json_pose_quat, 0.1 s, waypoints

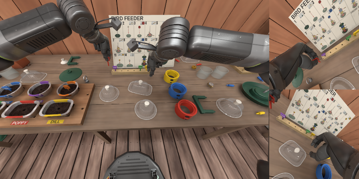R 521 -102 108, 3 1 -100, 100 -8 3, 21, tips 15 29 124, 24 65 125, 7 65 125, -10 40 66, -21 39 60. L 603 117 139, 1 0 -100, -100 5 -1, 0, tips 15 -38 124, 23 -53 126, 6 -54 125, -10 -41 57, -22 -41 51. Base. Camera 176 -4 394, 63 -3 -77, -4 -100 1
{"right": {"position": [0.521, -0.102, 0.108], "rotation": [0.006, 0.736, 0.677, 0.013], "gripper": 0.021, "thumb": [0.015, 0.029, 0.124], "index": [0.024, 0.065, 0.125], "middle": [0.007, 0.065, 0.125], "ring": [-0.010, 0.040, 0.066], "little": [-0.021, 0.039, 0.060]}, "left": {"position": [0.603, 0.117, 0.139], "rotation": [0.001, -0.687, 0.726, -0.004], "gripper": 0.000, "thumb": [0.015, -0.038, 0.124], "index": [0.023, -0.053, 0.126], "middle": [0.006, -0.054, 0.125], "ring": [-0.010, -0.041, 0.057], "little": [-0.022, -0.041, 0.051]}, "base": [0.000, 0.000, 0.000]}

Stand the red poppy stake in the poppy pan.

{"right": {"position": [0.597, -0.102, 0.103], "rotation": [0.010, 0.743, 0.669, 0.017], "thumb": [0.015, 0.030, 0.124], "index": [0.024, 0.064, 0.125], "ring": [-0.010, 0.040, 0.065]}, "left": {"position": [0.554, 0.188, 0.139], "rotation": [-0.002, -0.686, 0.728, -0.001], "thumb": [0.016, -0.048, 0.120], "index": [0.022, -0.047, 0.123], "middle": [0.006, -0.048, 0.122], "little": [-0.022, -0.042, 0.051]}}
